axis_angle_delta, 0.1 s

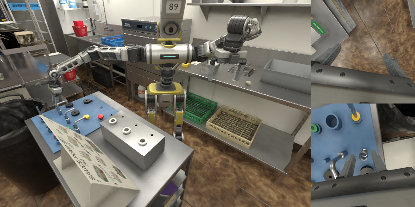R 156 -778 71, 19 -18 -97, -70 -71 0, 42. L 452 199 372, 0 0 -100, 0 100 0, 110. Base. Camera 1055 -130 646, -83 4 -55, 5 100 0

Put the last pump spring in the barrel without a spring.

right position: 0.0 0.0 0.0; gripper: 0.2
left position: 0.0 0.0 0.0
base: 0.0 0.0 0.0
